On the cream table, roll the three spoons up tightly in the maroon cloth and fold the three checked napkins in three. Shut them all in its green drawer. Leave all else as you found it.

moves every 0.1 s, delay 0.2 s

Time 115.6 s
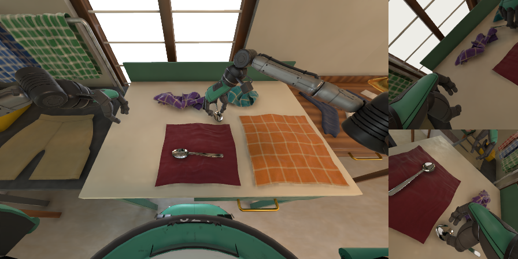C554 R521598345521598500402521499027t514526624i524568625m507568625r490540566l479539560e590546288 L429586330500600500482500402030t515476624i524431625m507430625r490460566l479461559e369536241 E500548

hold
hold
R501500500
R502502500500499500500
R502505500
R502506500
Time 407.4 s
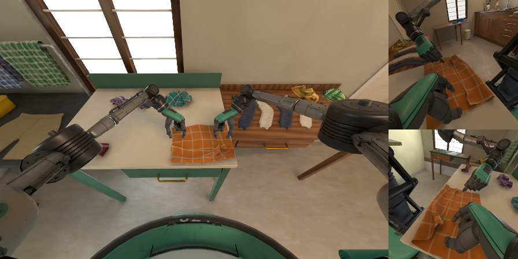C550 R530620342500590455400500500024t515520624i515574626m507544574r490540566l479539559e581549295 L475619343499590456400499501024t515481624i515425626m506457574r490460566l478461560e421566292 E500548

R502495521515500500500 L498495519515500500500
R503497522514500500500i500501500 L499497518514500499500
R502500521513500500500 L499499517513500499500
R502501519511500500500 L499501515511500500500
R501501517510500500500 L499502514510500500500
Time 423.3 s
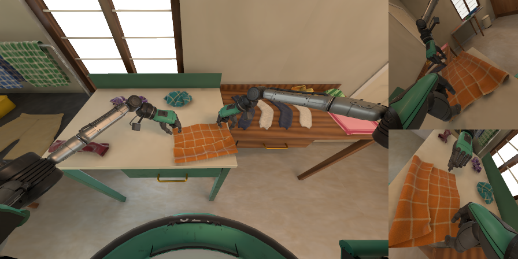C550 R536619356512599498407512534021t515522624i515572625m506543574r490541566l479540559e598539286 L473621348518598502402518492015t515474624i515431625m506456574r490459566l479461560e401572275 E500548

R495503514504483504500t500497500i500503500e484511509 L504502512501497507500t500506500i499494500
R496504513504484504500t500499500i500501500 L504501511501497507500t500501500i499499500
R497504512503486503500t500498500i500502500 L503502511501498506500t500504500i500496500
R497503512502487503500 L503502510501498505500
R497505511502488503500t500498500 L502503510501498504500
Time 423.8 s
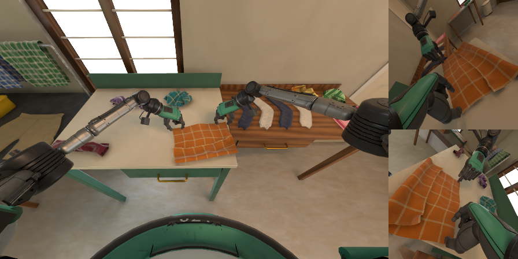C550 R534621363504600506400504506024t515520624i515574625m506543574r490541566l479540559e591545290 L474621355506600504401506488024t515480624i515426626m506456574r490459566l479461560e405569281 E500548

R497505510502489502500 L503503508501498504500
R498503506502493501500 L502502506
hold
R500500500 L500499500i500501500
R500500500500500500500
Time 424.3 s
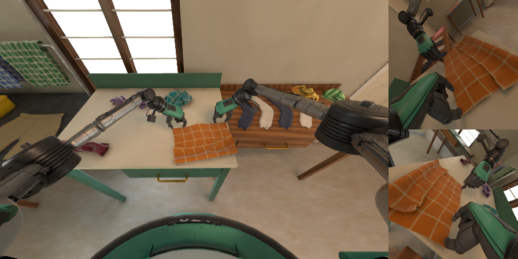C550 R533623368499599510401500488027t515518624i515576625m506543574r490541566l479540559e581549294 L475623359499600505401500485027t515482624i515423626m506456574r490459566l479461560e409568284 E500548

hold
hold
R499503500 L501504500
R498506501t501500500 L501507501
R497508501 L501509501
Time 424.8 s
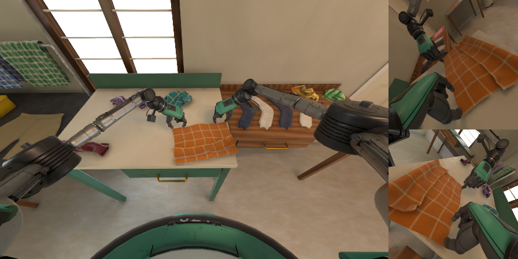C550 R532623368499599510401500488027t515518624i515576625m506543574r490541566l479540559e581550295 L475623359499600505401500485027t515482624i515424626m506456574r490459566l479461560e409568284 E500548

R497508501 L501509502i500501500
R498508501 L501509501
R498507501 L501508501
R499504500 L501505501
L501502500
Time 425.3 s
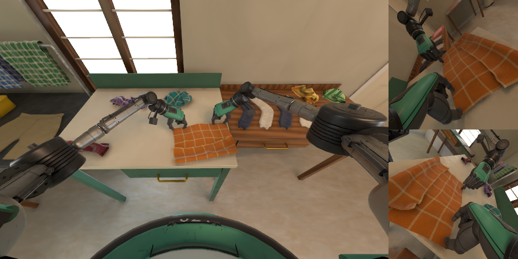C550 R531627369499599510401500488027t515518624i515576625m506543574r490541566l479540559e577552295 L476628359499600505401500485027t515482624i515425626m506456574r490459566l479461560e411570285 E500548

R500500500
hold
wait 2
R500501500 L500501500
R500502500 L500502500
R500503500 L500503500
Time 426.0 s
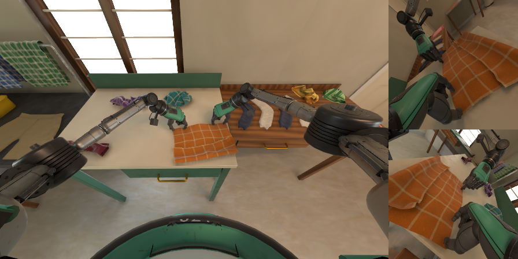C550 R531628369499599510401500488027t515518624i515576625m506543574r490541566l479540559e577552295 L476629360499600505401500485027t515482624i515425626m506456574r490459566l479461560e412570285 E500548

R500504500 L500504500
L500505500500500501500
hold
Lt501499501i500499500
Rt500502500i500499500 Lt501497500i500501500
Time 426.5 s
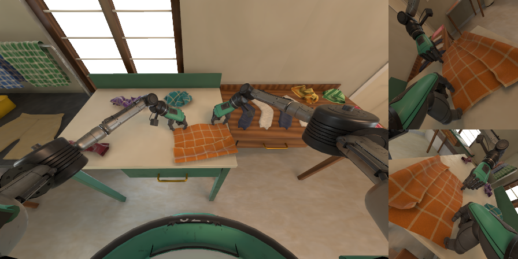C550 R531628369498599510401500489026t515518624i515575625m506543574r490541566l479540559e576553296 L476629360499600505401500485027t514482624i515425625m506456574r490459566l479461560e413570285 E500548

R500504500t500505500i500496500 Lt501495500i501505500
R499504500t500510499i501491499m501500497r500500497l500500498 L501504500t501490498i501510498m500500497r500500498l500500498
R499504500t501515497i502486497 L501504501t501485497i501515497r500500497l501500497
R499504500t501513497i502486497m500500497r500500497l501500497 L501504501t501487497i501514497m500500497
R500503500t501509498i501488498m500500497r500500497 L501503501t501491498i501510498m500500497r500500497l501499497
R500503500t500505500m500500497l501500498 L501503500t500494500i501508499m500500497r500500497
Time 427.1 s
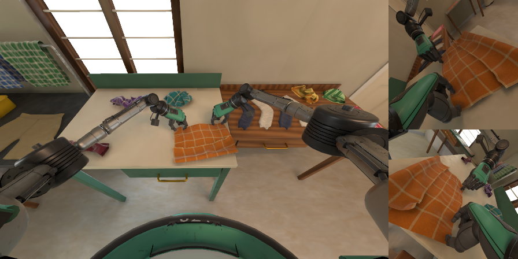C550 R530628369498599510401499488015t515527623i516569624m507543572r490541564l479540558e576553296 L477629360499600505401500485014t515474623i516433624m506456572r490459564l479461558e413570285 E500548

R500503500t500504500i500492499m500500497r500500497l500500498 L501503500i501507499m500500497l500500498
R500503500t500504499i501492498m500500497l500500498 L501504500t500496500i501507499m500500497r499500497l500500498
R500503500t500505499i501492498m500500497r500500497l500500498 L501504500t500495499i501507498m500500497l500500498
R500503500i501493498m500500497l500501498 L501504500i500506499m500500497r500499497l500499498
R499503500t500504500r500501497l500501498 L502504500t500497500m500500497l500499498
